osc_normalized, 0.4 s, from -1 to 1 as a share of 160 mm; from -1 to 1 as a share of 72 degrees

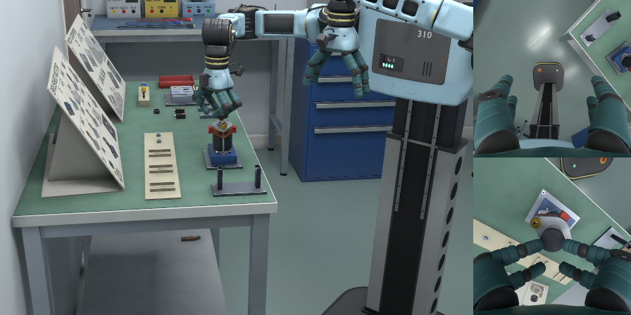R 429 -377 127, 2 1 -100, 16 99 1, 21, tips 18 -18 110, 19 19 110, -19 17 109, -19 -17 109. L 408 -51 273, 0 0 -100, 0 -100 0, 112, tips 19 66 131, 19 -66 131, -19 -66 131, -19 66 131. Base. Camera 1590 556 657, -74 -55 -40, -60 80 2

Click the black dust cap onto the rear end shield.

[-0.002, 0.002, -0.027, 0.001, -0.003, -0.001, 0.68, 0.000, 0.000, 0.000, 0.000, 0.000, 0.000, 0.000, 0.000, 0.000, 0.000, 0.000, 0.000, -0.002, -0.002, 0.001, 0.000, 0.000, 0.000, -1.00, 0.000, 0.000, 0.000, 0.000, 0.000, 0.000, 0.000, 0.000, 0.000, 0.000, 0.000, 0.000, 0.000, 0.000, 0.000]
